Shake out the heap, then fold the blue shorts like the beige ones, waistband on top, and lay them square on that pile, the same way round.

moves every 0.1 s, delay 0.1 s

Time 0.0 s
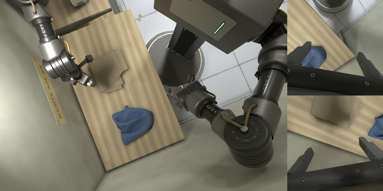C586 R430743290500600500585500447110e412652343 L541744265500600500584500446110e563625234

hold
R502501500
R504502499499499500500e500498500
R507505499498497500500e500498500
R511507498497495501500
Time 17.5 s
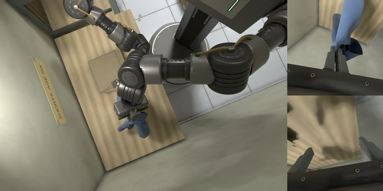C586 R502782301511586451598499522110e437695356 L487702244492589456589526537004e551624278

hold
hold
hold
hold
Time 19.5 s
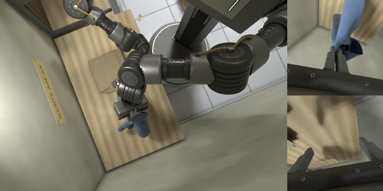C586 R502782301511586451598499522110e437695356 L487702244492589456589526537004e551624278

hold
hold
hold
hold
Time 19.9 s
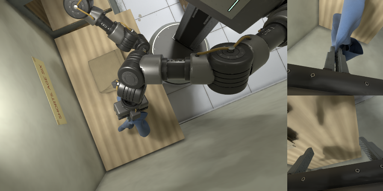C586 R502782301511586451598499522110e437695356 L487702244492589456589526537004e551624278

hold
hold
hold
hold
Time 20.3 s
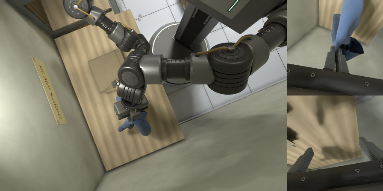C586 R502782301511586451598499522110e437695356 L487702244492589456589526537004e551624278

hold
hold
L526478515e523478486
L551456529e545452481
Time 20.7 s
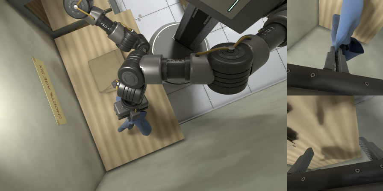C586 R502782301512586451598499522110e437695356 L490699247492589456589526537004e554621276

L550456527e543450491
L529478515e520473502
L493507496e492500510
L457535477e465529515
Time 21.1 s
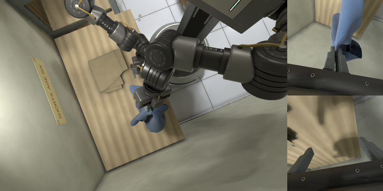C586 R503781301511586451598500522110e437695356 L502689253492589456589526537004e564609275

L442546469e454544520
L461530479e470531515
L495503497e497503503
L532473516e527469490
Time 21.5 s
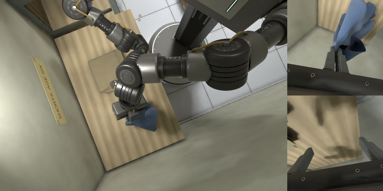C586 R501782301512586451598499522110e437695356 L486702244493590456590525537004e551620281

L556454529500500501500e545448488
L532474516
L479519488
L456537477
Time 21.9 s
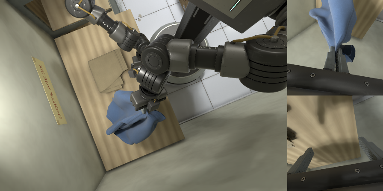C586 R504781301511586450598500522110e437695356 L497694249491590456589526537004e558612278

L490505498
L536466522
L528477513
L485518487
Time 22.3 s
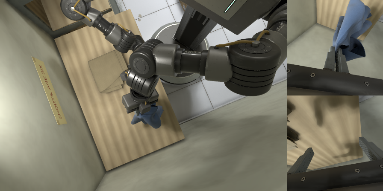C586 R502782301512586451598499522110e437695356 L498692251492589456589526536004e562608277

L470528482
L500495504
L531469522
L516486508
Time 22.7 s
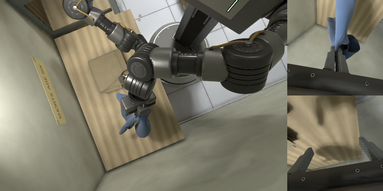C586 R500783300512586451598499522110e437695356 L496693250492589456590526536004e562608277

L480522485
L461536476
L468524483
hold
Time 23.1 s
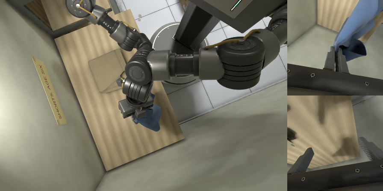C586 R502782301511586451598500522110e437695356 L487702244493590457589525537004e551621281

hold
L507496502
hold
hold
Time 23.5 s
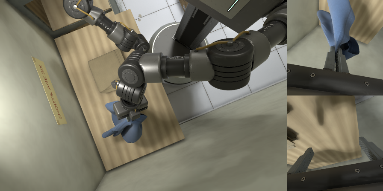C586 R503781301511586451598500522110e437695356 L488701244492589456589526537004e551621280

hold
L496502500
L498501501
L500500501
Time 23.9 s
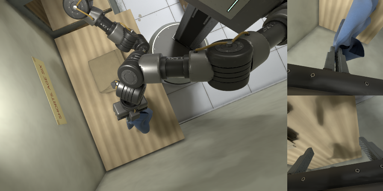C586 R502782301512586451598499522110e437695356 L486702244492590456589526537004e550622281

L500500500
hold
hold
hold
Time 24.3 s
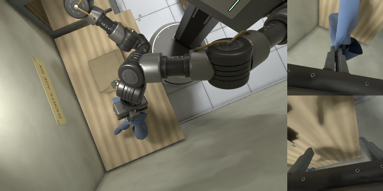C586 R502782301511586451598499522110e437695356 L486703244492590456589526537004e550622281

hold
L501499501
R501498500
R500497499499501500500
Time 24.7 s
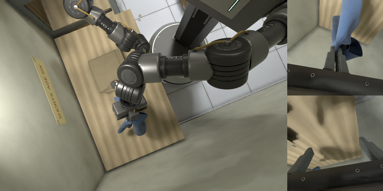C586 R502781301511586451598500522110e437695356 L486702244492590456589526537004e550623281

R499495499497502500500
R499492498495503500500
R499488497493505501500
R500485497492506501500
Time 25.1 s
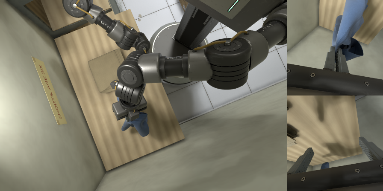C586 R502778300509583444599501517110e436696359 L485703244492590456589526537004e550623281

R500482496491507501500
R499480495490507500500
R499480495489507500500e499513517
R499480495489507501500e503519518
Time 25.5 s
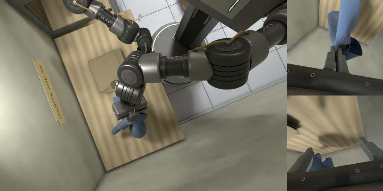C586 R502770298502574433600503506110e435700365 L486703244492590456589526537004e550623281

R499480496489507501500e509530521
R498481496490507501500e516539520
R497482496491507501500e524544517
R497483495491507501500e532546514
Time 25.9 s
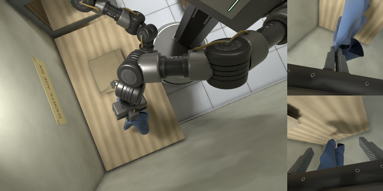C586 R502762297494564424600504496110e441714373 L485703244492590456589526537004e550623281

R496482495489508501500e542551516
R496480495488509502500e550555521
R495480496488510502500e554553528
R495479497488510502500e553545530
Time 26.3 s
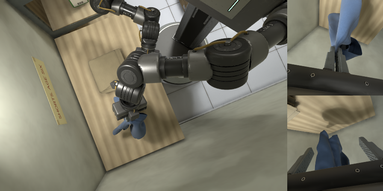C586 R500753295485552416599503484110e459735381 L485703244492590456589526537004e550623281

R496481498488509502500e545532524
R497482497489508502500e538523517
R498484497491507501500e529515510
R498486498493506501500e523511507
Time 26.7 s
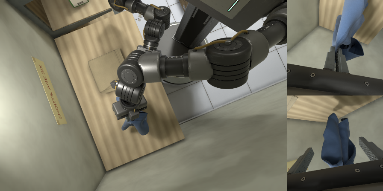C586 R499746294475540412596501473110e475745389 L486702244492590456589526537004e550623281

R499490499495504501500e517508506
R500494499496502501500e512506506
R500497500e506503504
R500499500499501500500e503501501
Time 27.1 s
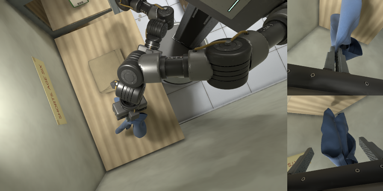C586 R499743293471534411595500469110e480748391 L486703244492590456589526537004e550623281

hold
R500500500
hold
hold
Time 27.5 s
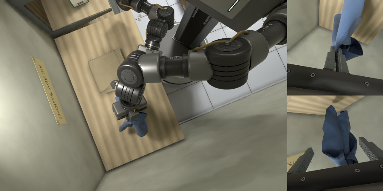C586 R498743293470534411595500468110e480748391 L486703244492590456589526537004e550623281

hold
hold
hold
hold
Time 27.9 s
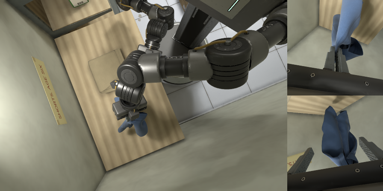C586 R498743293470534411595500468110e480747391 L485703244492590456589526537004e550623281

hold
hold
hold
hold
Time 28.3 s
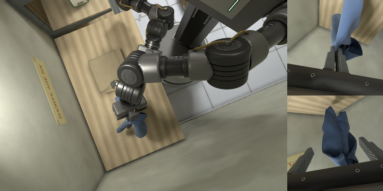C586 R498743293470534411595500469110e480747391 L485703244492590456589526537004e550623281

hold
hold
hold
hold
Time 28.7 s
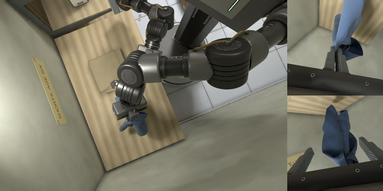C586 R498743293470534411595500469110e480747391 L486703244492590456589526537004e550623281

hold
hold
hold
hold
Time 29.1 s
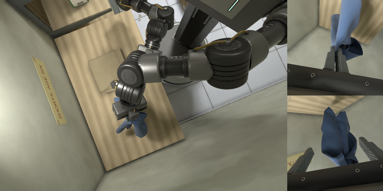C586 R498743293470534411595500469110e480747391 L485703244492590456589526537004e550623281

hold
hold
hold
hold
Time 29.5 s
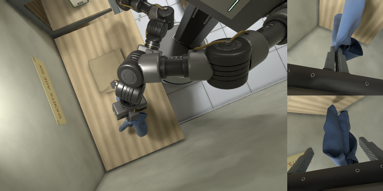C586 R498743293470534411595500469110e480747391 L485703244492590456589526537004e550623281

hold
hold
hold
hold
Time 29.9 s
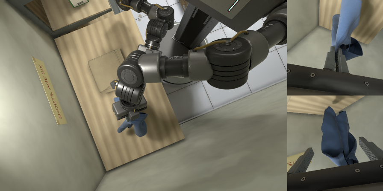C586 R498743293470534411595500469110e480747391 L485703244492590456589526537004e550623281

hold
hold
hold
hold
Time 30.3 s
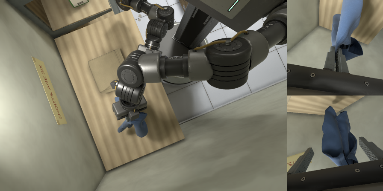C586 R498743293470534411595500469110e480747391 L485703244492590456589526537004e550623281

hold
hold
hold
hold
